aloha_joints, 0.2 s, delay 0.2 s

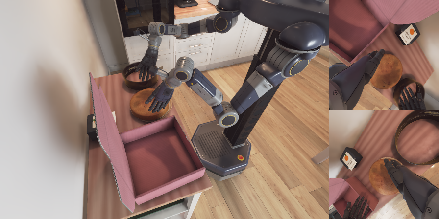R joints 53 68 -71 96 76 -76 121, 545 -135 194, 20 88 -42, 37 -47 -80, 29, tips 56 104 74, 27 143 96, 4 153 102, -17 143 100, -40 123 85. L joints -2 42 -14 95 28 -104 114, 546 2 194, 20 -88 -43, -37 -47 80, 29, tips 56 -104 74, 27 -143 97, 5 -153 102, -18 -145 97, -40 -122 87. Torso joints 574. Base. Camera 641 588 694, -16 -66 -74, -96 28 -4
[-0.031, 0.737, -0.245, 1.664, 0.491, -1.807, 1.994, 0.31, 0.056, -0.104, 0.074, 0.027, -0.143, 0.097, 0.005, -0.153, 0.102, -0.018, -0.145, 0.097, -0.040, -0.122, 0.087, 0.925, 1.192, -1.235, 1.684, 1.332, -1.328, 2.108, 0.31, 0.056, 0.104, 0.074, 0.027, 0.143, 0.096, 0.004, 0.153, 0.102, -0.017, 0.143, 0.100, -0.040, 0.123, 0.085, 0.574, 0.000, 0.000, 0.000]

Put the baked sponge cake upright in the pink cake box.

[-0.057, 0.718, -0.258, 1.662, 0.469, -1.772, 2.010, 0.31, 0.056, -0.104, 0.075, 0.027, -0.143, 0.097, 0.005, -0.153, 0.102, -0.018, -0.145, 0.097, -0.040, -0.124, 0.084, 0.967, 1.172, -1.237, 1.675, 1.340, -1.332, 2.051, 0.30, 0.056, 0.104, 0.074, 0.027, 0.143, 0.096, 0.004, 0.153, 0.102, -0.018, 0.146, 0.096, -0.040, 0.122, 0.086, 0.575, 0.000, 0.000, 0.000]
